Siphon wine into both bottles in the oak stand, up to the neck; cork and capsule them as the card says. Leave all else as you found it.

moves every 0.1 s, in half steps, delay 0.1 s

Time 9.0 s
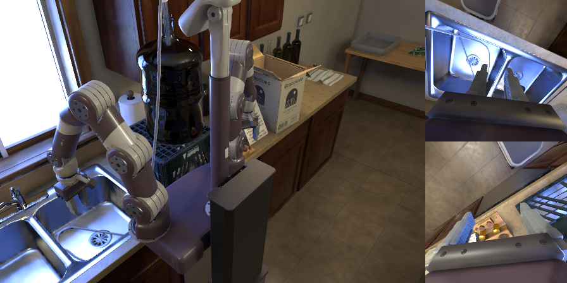C536 R538720551500600500409500459094e525607513 L389717448500600500449500414035e429607432

R500552500e504546509 L502552499e492546503
R499548498e502544506 L500550497e494544502
R499542498e500542500 L499542498e498542501
R500538497e499540498 L500538500e502540499
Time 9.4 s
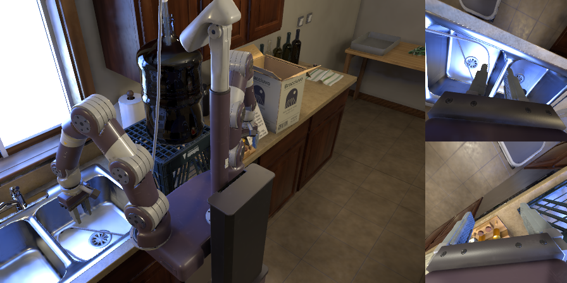C536 R538730551500600500409500459094e525617514 L389728448500600500449500414035e428617432

R500538497e500540500 L502540499e502540499
R502538499e499540498 L502538499e502540499
R500538500e499542498 L499538498e502540499
R500540500e500542500 L499540498e500542500
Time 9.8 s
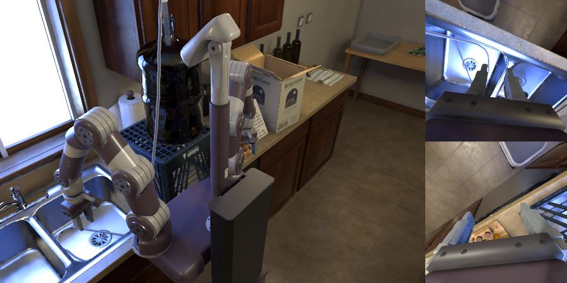C536 R539739551500600500409500459094e525626514 L389737449500600500449500414035e428626432

R500542500e501542502 L502540499e500542500
R502540499e500542500 L502540499e500540500
R500536497e498540497 L502538499e502540499
R499538498e500540500 L500540497e500542500
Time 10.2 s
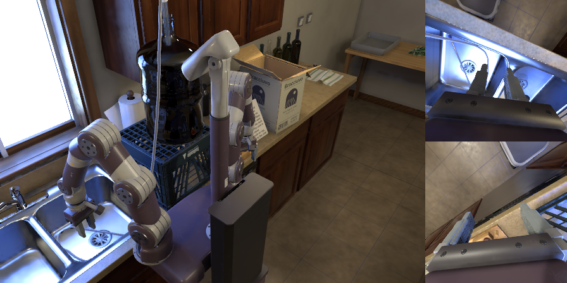C536 R539749551500600500409500459094e525635514 L389746449500600500449500414035e428635432

R499540498e500540500 L499540498e500540500
R502540499e500540500 L500538500e500540500
R502538499e499540498 L500538500e502540499
R500538500e499540498 L500538500e502540499
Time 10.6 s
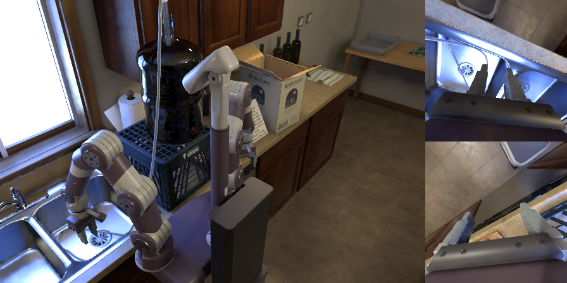C536 R539758551500600500409500459094e525644514 L389755448500600500449500414035e428644432

R500538500e499540498 L502538499e500540500
R500534500e498538497 L500534497e503538498
R500526497e496534491 L499526498e509536496
R500514497e497522492 L500516500e508522497
